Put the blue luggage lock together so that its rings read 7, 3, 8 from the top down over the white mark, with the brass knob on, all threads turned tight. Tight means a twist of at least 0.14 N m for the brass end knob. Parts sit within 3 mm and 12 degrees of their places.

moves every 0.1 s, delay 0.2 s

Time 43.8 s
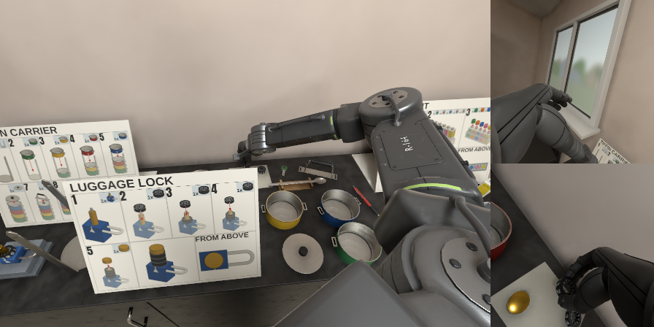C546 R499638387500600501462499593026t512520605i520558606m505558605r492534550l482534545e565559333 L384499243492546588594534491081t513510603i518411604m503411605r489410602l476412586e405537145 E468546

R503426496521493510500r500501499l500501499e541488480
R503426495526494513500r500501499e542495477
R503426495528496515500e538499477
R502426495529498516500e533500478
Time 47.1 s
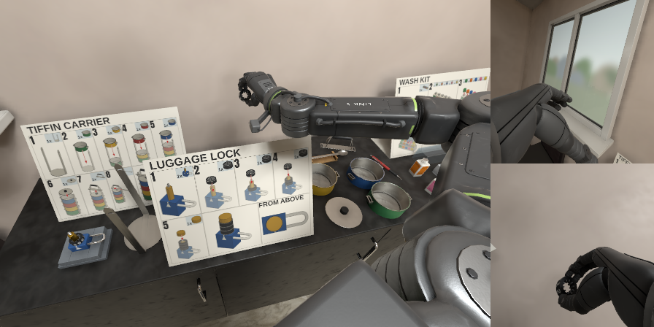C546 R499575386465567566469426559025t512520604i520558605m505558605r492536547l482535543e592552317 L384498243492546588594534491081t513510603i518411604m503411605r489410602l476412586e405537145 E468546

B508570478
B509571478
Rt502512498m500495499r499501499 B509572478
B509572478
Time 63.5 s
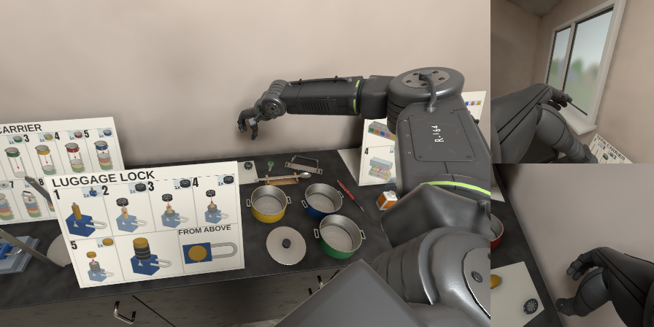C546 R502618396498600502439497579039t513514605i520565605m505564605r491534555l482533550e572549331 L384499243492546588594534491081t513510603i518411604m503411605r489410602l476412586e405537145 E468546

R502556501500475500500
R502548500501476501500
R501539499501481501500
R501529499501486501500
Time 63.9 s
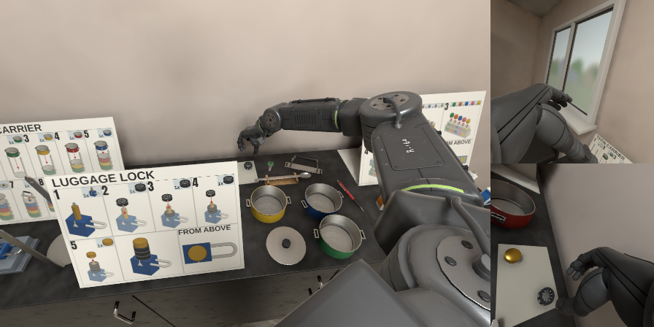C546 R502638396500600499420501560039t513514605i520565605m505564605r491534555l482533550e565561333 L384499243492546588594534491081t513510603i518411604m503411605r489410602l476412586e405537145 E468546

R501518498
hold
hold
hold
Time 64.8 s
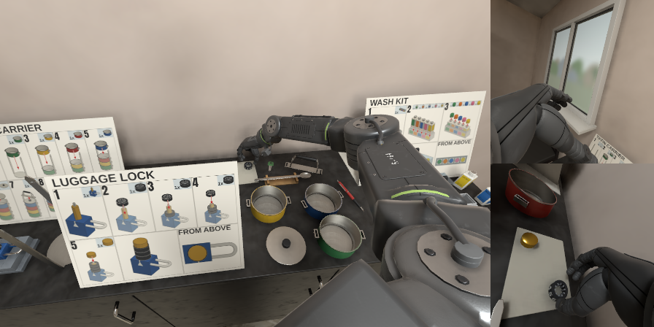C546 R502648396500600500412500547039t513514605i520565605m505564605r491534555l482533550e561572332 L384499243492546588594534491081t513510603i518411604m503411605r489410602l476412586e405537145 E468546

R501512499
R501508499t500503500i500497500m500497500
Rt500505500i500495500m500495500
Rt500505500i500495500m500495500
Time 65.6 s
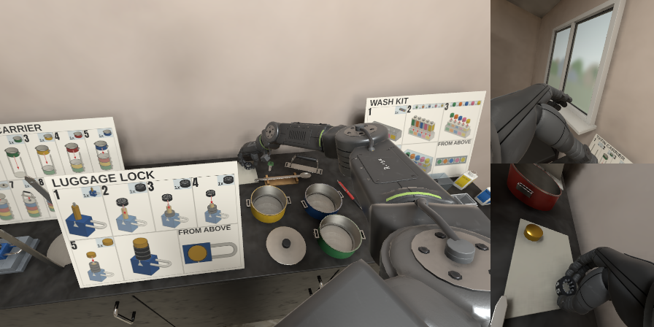C546 R502654396500600500412500547028t513519605i520559606m505559605r491534555l482533550e558576331 L384499243492546588594534491081t513510603i518411604m503411605r489410602l476412586e405537145 E468546

Rt501510498i499497499m500497499r500500498l501500498
Rt501514497i499495499m500495498
Rt501512497i499495499r500500497l501500498
Rt501512497i499493498m500494498l501500498
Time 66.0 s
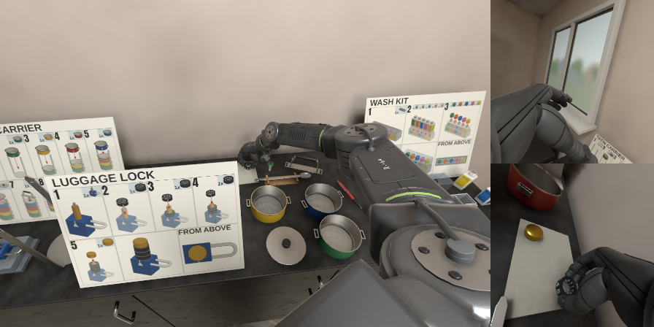C546 R502654396500600500412500547026t513520604i520558605m505558605r491534554l482533549e558576331 L384499243492546588594534491081t513510603i518411604m503411605r489410602l476412586e405537145 E468546

R501494500r500500498
R501485499500501500500r500500498l500500498e506486502
R501470500500505500500
R500455499500512500500i499494499m500494498r500500498l500500498
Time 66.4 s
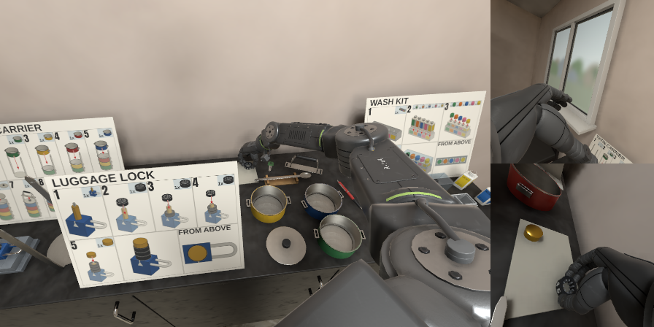C546 R502653396500600500412500547025t513520604i520558605m505558605r492534552l483533547e558576331 L384499243492546588594534491081t513510603i518411604m503411605r489410602l476412586e405537145 E468546

R500443499500518500500
R499436497500523500500r500501498l500501498
R499433497500525500500e517445499 Le499500501
R498431496500526501500e514451497
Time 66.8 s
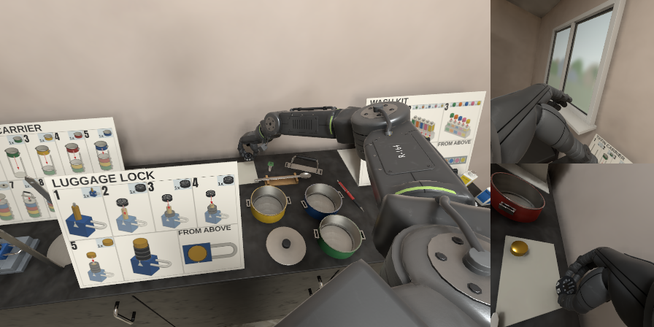C546 R502639396500600500419500558025t513520604i520558605m505558605r492533550l482533545e563566333 L384499243492546588594534491081t513510603i518411604m503411605r489410602l476412586e405537145 E468546

R498431496502526503500r500501499l500501499e515459494
R498431495506525505500e520469490
R497431494513520509500e525478487
R497431492521513514500e532488483
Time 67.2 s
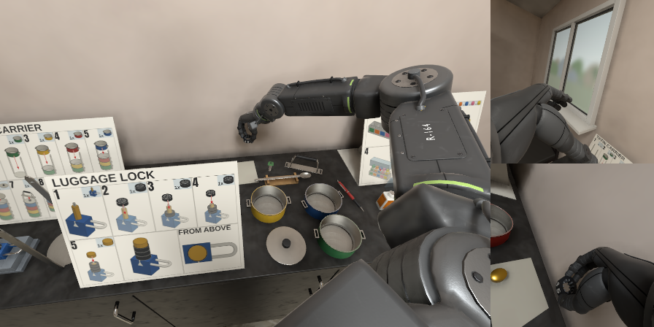C546 R501617396499600501438498579025t513520604i520558605m505558605r492535548l482535543e569549332 L384499243492546588594534491081t513510603i518411604m503411605r489410602l476412586e405537145 E468546

R495432489527507517500r500501499
R492433487531503519500
R489438484532501519500
R486446482533500519500
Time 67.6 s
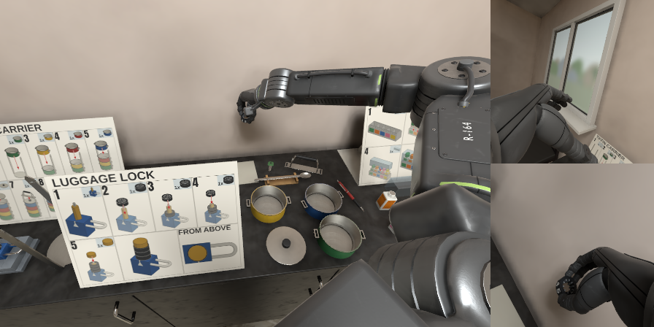C546 R499595394487596525453471583025t513520604i520558605m505558605r492536547l482535543e579544327 L384499243492546588594534491081t513510603i518411604m503411605r489410602l476412586e405537145 E468546

R484459481530500517500
R484474482525499515500
R487486486518499511500
R492494491
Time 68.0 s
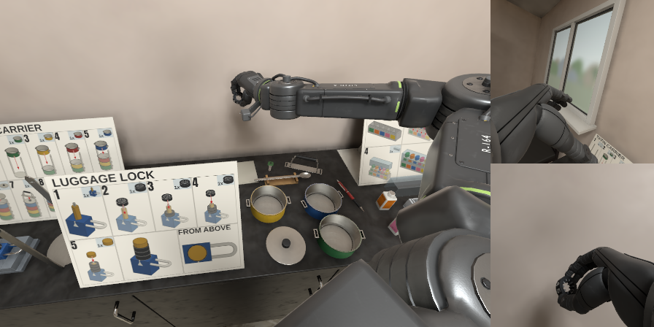C546 R494578390470577556462436567025t513520604i520558605m505558605r492536547l482535543e586548322 L384499243492546588594534491081t513510603i518411604m503411605r489410602l476412586e405537146 E468546

R496498496505500503500
R499499498
hold
hold
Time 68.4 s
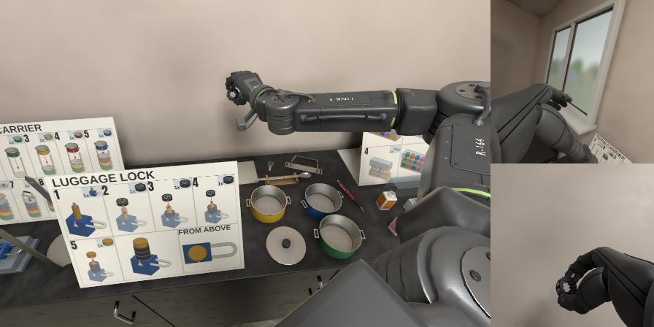C546 R491575387464567565467426558025t513520604i520558605m505558605r492536547l482535543e586551322 L384499243492546588594534491081t513510603i518411604m503411605r489410602l476412586e405537145 E468546

hold
B500502499
B501507498
B502512497
B502517496
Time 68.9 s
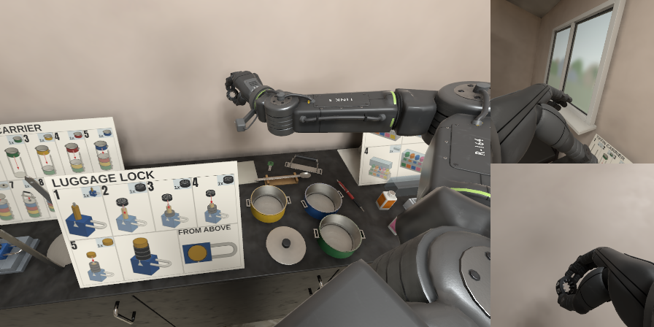C546 R491576387464567565467426558025t513520604i520558605m505558605r492536547l482535543e586551323 L384498243492546588594534491081t513510603i518411604m503411605r489410602l476412586e405537145 E468546

B502522494
B503526493
B504530492
B505535490
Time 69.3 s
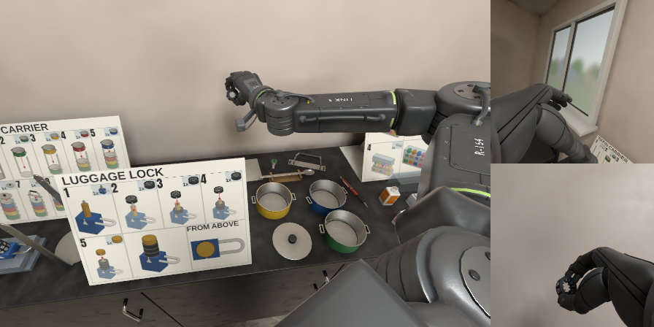C546 R491576387464567565467426558025t513520604i520558605m505558605r492536547l482535543e586551323 L384499243492546588594534491081t513510603i518411604m503411605r489410602l476412586e406537145 E468546

B505539489
B506543488
B506547487
B507551486
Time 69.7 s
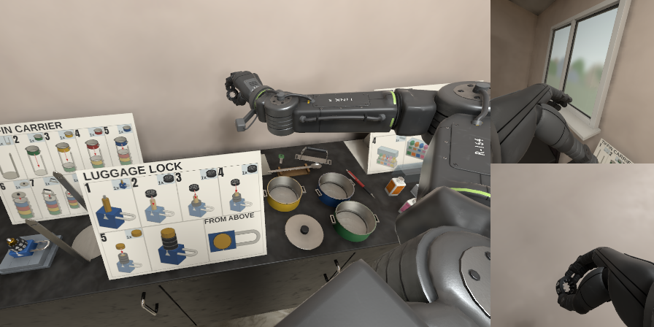C547 R491576387464567565467426558025t513520604i520558605m505558605r492536547l482535543e587551324 L384499243492546588594534491081t513510603i518411604m503411605r489410602l476412586e407537146 E468546

B507554485
B508557484
B508560484
R500499499 B509563483
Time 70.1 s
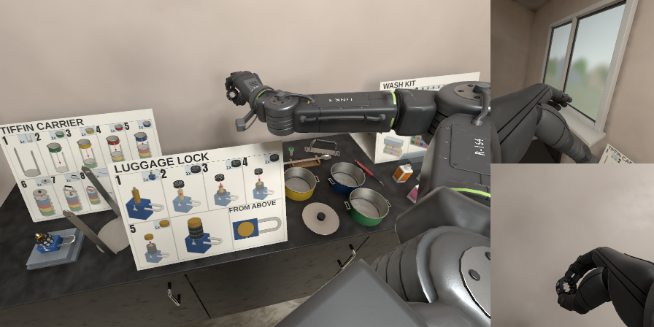C546 R491576387464567565467426558025t513520604i520558605m505558605r492536547l482535543e588551324 L384499243492546588594534491081t513510603i518411604m503411605r489410602l476412586e408537146 E468546

B509565482
B509567481
B509568481
Rt500512497 B510570481
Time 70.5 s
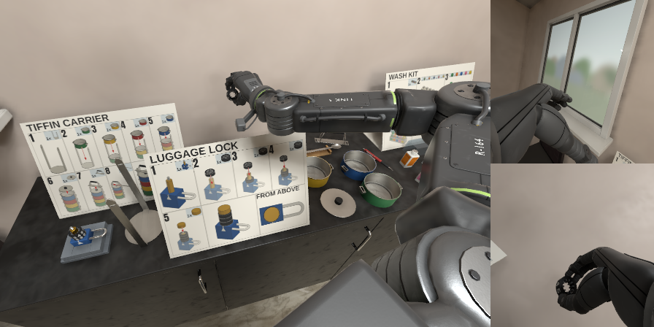C546 R491576387464567565467426558025t513520604i520558605m505558605r492536547l482535543e588551325 L384499243492546588594534491081t513510603i518411604m503411605r489410602l476412586e408537146 E468546

B510571481
B510571481
B510571480
B510572480
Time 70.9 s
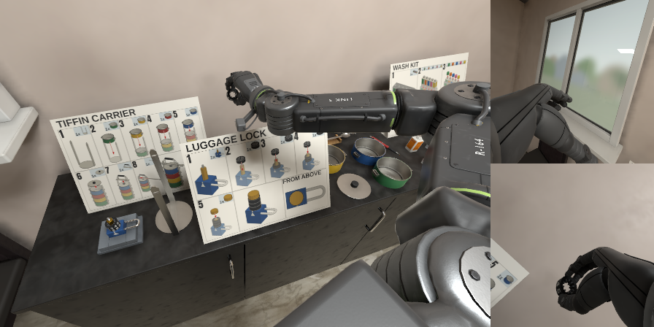C546 R491575387464567565467426558025t513520604i520558605m505558605r492536547l482535543e588551325 L384499243492546588594534491081t513510603i518411604m503411605r489410602l476412586e409537146 E468546

B510572480
B510571481
B510570481
B509568481
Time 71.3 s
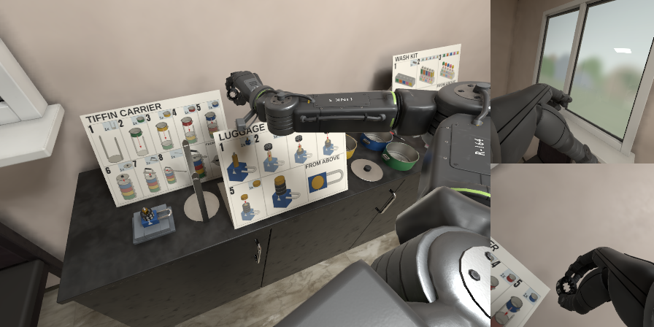C546 R491575387464567565467426558025t512520604i520558605m505558605r492536547l482535543e589551325 L384499243492546588594534491081t513510603i518411604m503411605r489410602l476412586e409537146 E468546

B509567481
B509565482
B509563483
B508560484
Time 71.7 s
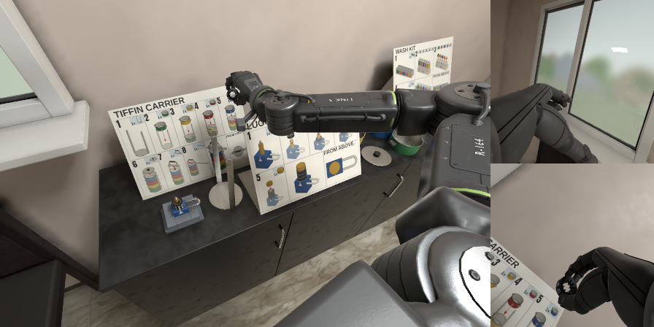C546 R491575387464567565467426558025t512520604i520558605m505558605r492536547l482535543e588551325 L384499243492546588594534491081t513510603i518411604m503411605r489410602l476412586e409537146 E468546

B508557484
B507554485
B507551486
B506547487
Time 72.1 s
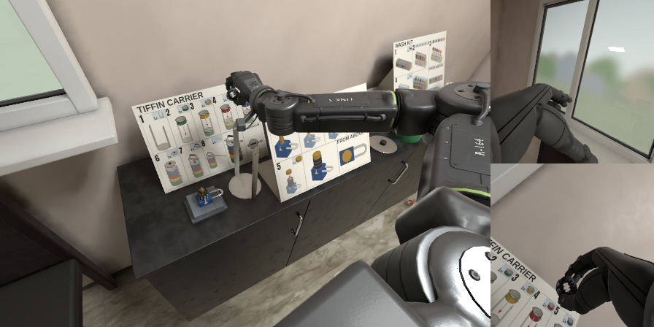C546 R491575387464567565467426558025t512520604i520558605m505558605r492536547l482535543e588551325 L384499243492546588594534491081t513510603i518411604m503411605r489410602l476412586e408537146 E468546

B506543488
B505539489
B505535491
B504530492
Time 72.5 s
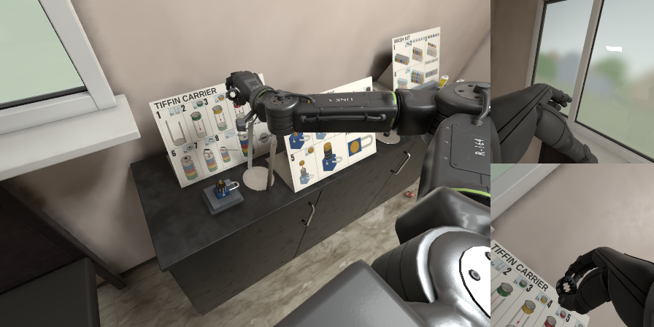C546 R491575387464567565467426558025t512520604i520558605m505558605r492536547l482535543e588551324 L384499243492546588594534491081t513510603i518411604m503411605r489410602l476412586e407537146 E468546

B503526493
B503522494
B502517495
B501512496
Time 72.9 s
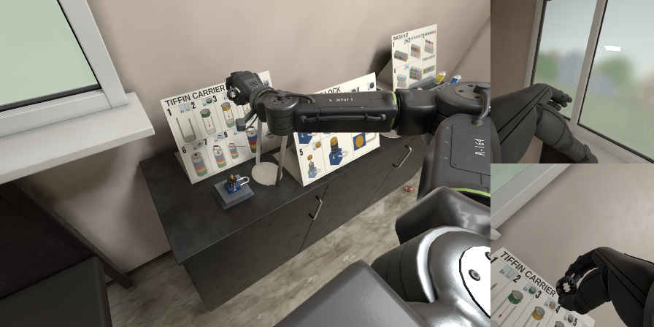C546 R491575387464567565467426558025t512520604i520558605m505558605r492536547l482535543e587551323 L384499243492546588594534491081t513510603i518411604m503411605r489410602l476412586e407537146 E468546

B501507498
hold
hold
hold
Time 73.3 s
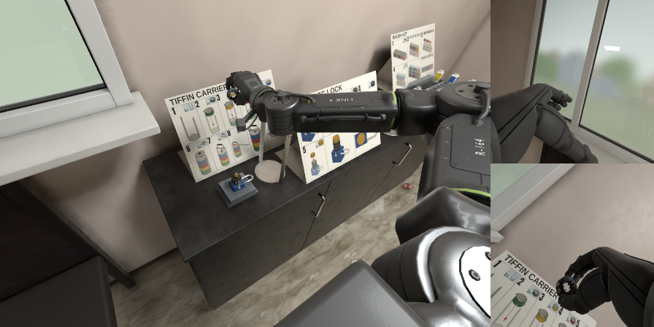C546 R491575387464567565467426558025t512520604i520558605m505558605r492536547l482535543e587551323 L384499243492546588594534491081t513510603i518411604m503411605r489410602l476412586e405537146 E468546

hold
hold
hold
hold
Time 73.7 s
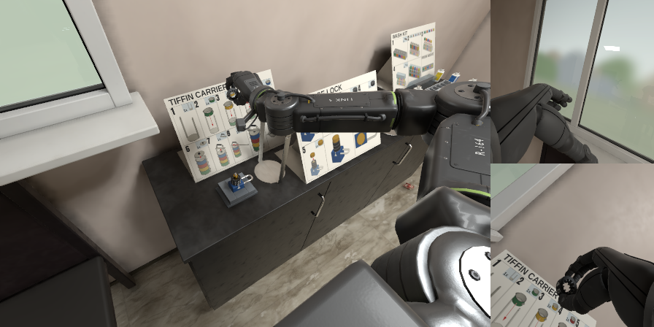C546 R491576387464567565467426558025t512520604i520558605m505558605r492536547l482535543e586551322 L384499243492546588594534491081t513510603i518411604m503411605r489410602l476412586e405537145 E468546

hold
R501501490497502499500
R501504480493505497500
R500514468486509494500
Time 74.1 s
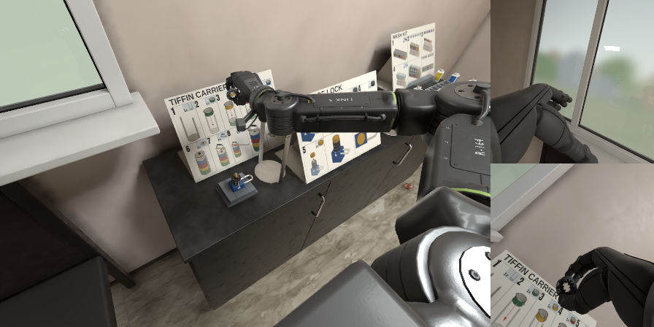C546 R491576387464567565467426558025t512520604i520558605m505558605r492536547l482535543e586551322 L384499243492546588594534491081t513510603i518411604m503411605r489410602l476412586e405537145 E468546

R499526461479513491500
R499541463475515490500
R499552468472517490500t502512497i499493498e472497517
R499560476471518491500e468500519
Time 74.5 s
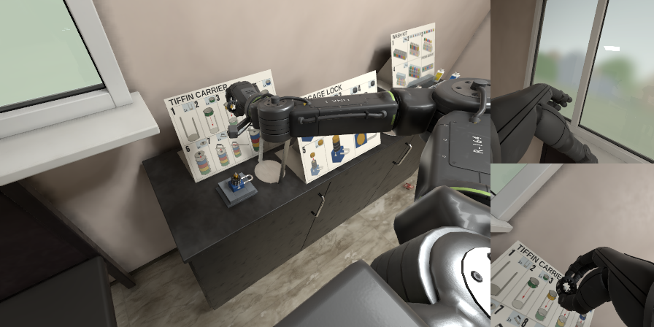C546 R491581378475579556470438573025t512520604i520558605m505558605r492536547l482535543e584550324 L384499243492546588594534491081t513510603i518411604m503411605r489410602l476412586e405537146 E468546

R500564483470518493500e465505518
R500566489470518495500e467510517
R501566493471518497500e470514513
R501561496474518498500e472515511
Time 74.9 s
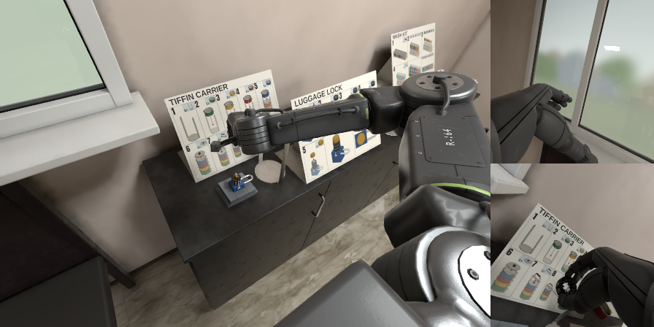C546 R491602369491595531482468593025t513520604i520558605m505557605r492536547l482535543e575550329 L384499243492546588594534491081t513510603i518411604m503411605r489410602l476412586e405538145 E468546

R501555498478517499500e474514509
R501543499485513500500
R501532499491509500500
R501518499
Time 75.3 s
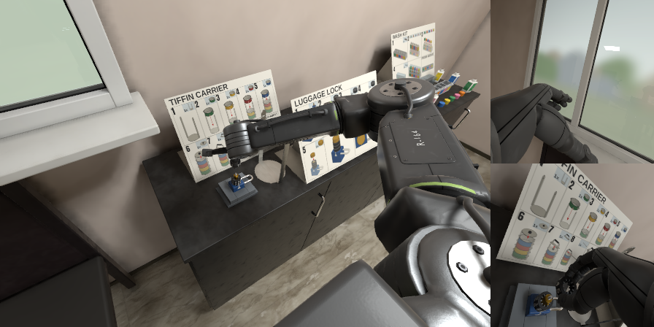C546 R492622367497600504501496600025t513520604i520558605m505557605r492536547l482535543e566555333 L384499243492546588594534491081t513510603i518411604m503411605r489410602l476412586e405537145 E468546

hold
hold
hold
hold
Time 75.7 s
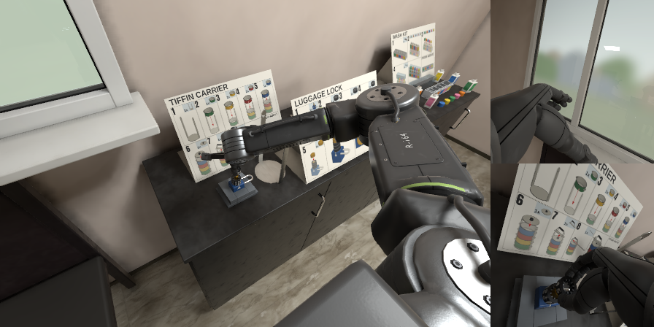C546 R492628367497600499507502600025t513520604i520558605m505557605r492536547l482535543e563558334 L384499243492546588594534491081t513510603i518411604m503411605r489410602l476412586e405537145 E468546

R501501500
R501503500
R501505500501500500500
R501506500501499500500t500512497
R501507500501499499500
R501507500
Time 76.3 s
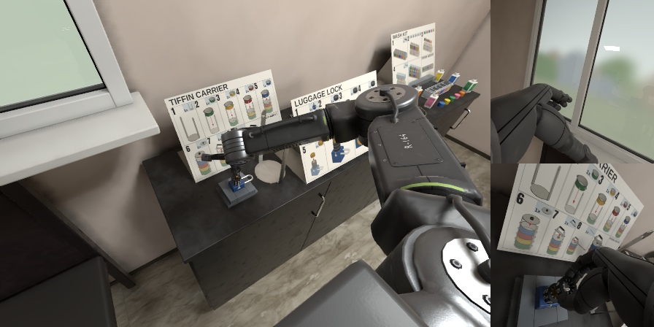C546 R492629367497600499507501600025t513520604i520558605m505557605r492536547l482535543e562558334 L384499243492546588594534491081t513510603i518411604m503411605r489410602l476412586e405537145 E468546

R501507500
R500507499
R500507499
R500507499
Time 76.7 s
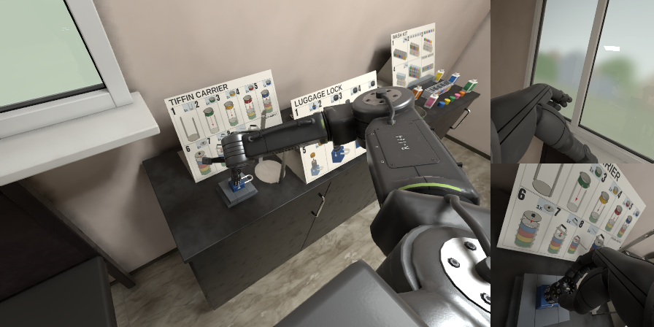C546 R492632368498600500506501600025t513520604i520558605m505557605r492536547l482535543e562559334 L384499243492546588594534491081t513510603i518411604m503411605r489410602l476412586e405537145 E468546

R501507499
R501507499
R501507499
R501505499
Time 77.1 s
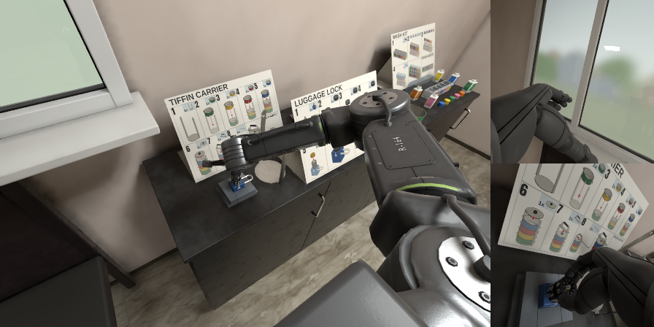C546 R492634367498600500506501600025t512520604i520558605m505557605r492536547l482535543e561561334 L384499243492546588594534491081t513510603i518411604m503411605r489410602l476412586e405537145 E468546

hold
hold
R501501500t501508498i499496499m500496499
Rt500502500i500499500m500499500
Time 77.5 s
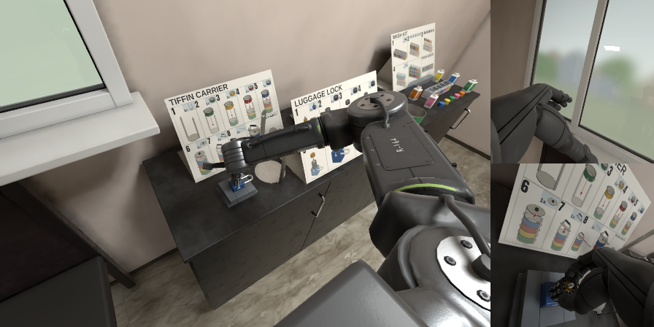C546 R492636367498600500506500600025t512520604i520557605m505557605r492536547l482535543e561561334 L384499243492546588594534491081t513510603i518411604m503411605r489410602l476412586e405537145 E468546

Rt500499500i500501500m500501500
R501499499t500499500i500502500m500502500
R501488499500499500500t500499500i500502500m500502500
R501474500500497500500t500498500i500502500m500503500
R501456500501488500500t500496500i500504500m500505500r500500501l500500501e517477497
R500441501502478501500t500497500i500504500l500499503
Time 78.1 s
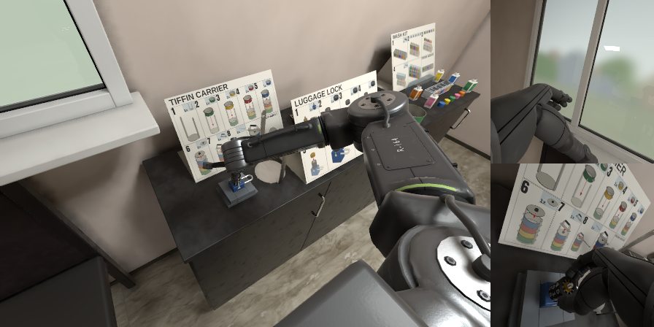C546 R492634367498600500505501600030t512518604i520560605m505560605r492536547l482535543e561561334 L384499243492546588594534491081t513510603i518411604m503411605r489410602l476412586e405537145 E468546

R501432502508469502500r500498505
R502427503516465504500r500499503l501499504
R503426505524465507500r500498504l500500503
R504426507529468510500r500498503
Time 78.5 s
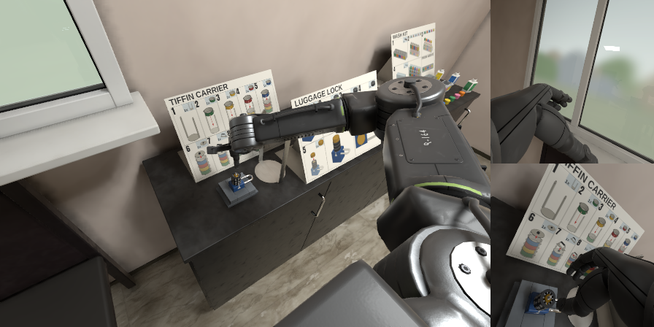C546 R491616368496600504481496598037t512515604i521564605m505564605r492535550l482534546e569553332 L384499243492546588594534491081t513510603i518411604m503411605r489410602l476412586e405537145 E468546

R504428512531477513500r500499503l500500501
R504431518532487516500r500501502l501499502e530498479
R504441526532495517500r500501502
R504452532530499518500
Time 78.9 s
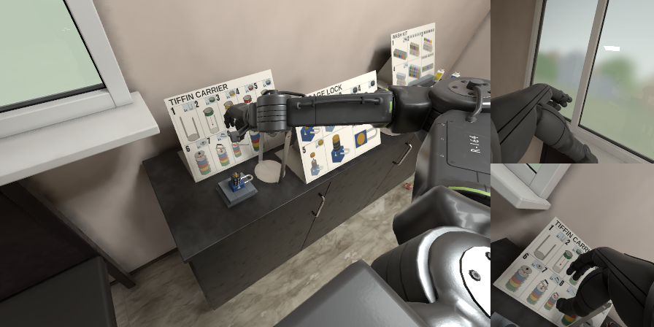C546 R492592372481593531453464581038t512514604i521564605m505564605r492533554l482534548e583550324 L384499243492546588594534491081t513510603i518411604m503411605r489410602l476412586e405537146 E468546

R504469532526500516500
R503483528520500513500
R502493518513500508500
hold
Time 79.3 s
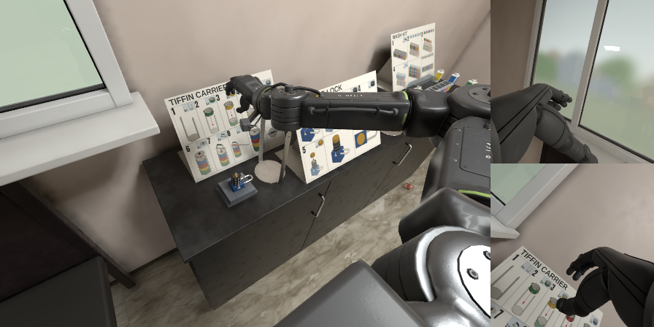C546 R492577383464574557461433563038t512514604i521564605m505564605r492534556l482533550e589551320 L384499243492546588594534491081t513510603i518411604m503411605r489410602l476412586e405537146 E468546

hold
hold
hold
hold
